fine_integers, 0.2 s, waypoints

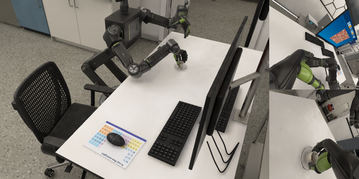R 508 -39 39, 32 2 -95, -8 100 0, 35, tips 15 21 124, 21 70 126, 4 71 126, -12 65 122, -27 66 109. L 444 52 248, -18 -96 -22, -93 9 37, 96, tips 15 12 123, 21 -106 124, 4 -106 125, -13 -107 122, -28 -104 102. Camera 925 -1484 994, -37 68 -63, 88 48 0
50810,-3923,3920,-1104,28137,169,3499,1480,2062,12445,2064,7009,12567,362,7114,12609,-1246,6482,12190,-2711,6627,10914,44426,5230,24817,14306,-11703,7114,9600,1502,1195,12310,2112,-10563,12425,397,-10616,12531,-1257,-10692,12153,-2815,-10436,10223

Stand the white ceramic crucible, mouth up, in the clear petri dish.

50798,-3913,3957,-1106,28132,173,2017,1550,3087,12289,2046,6562,12461,382,6668,12485,-1228,6399,12170,-2713,6609,10912,44390,5226,24835,14307,-11718,7124,9600,1502,1195,12310,2112,-10563,12425,397,-10616,12531,-1257,-10692,12153,-2815,-10435,10223
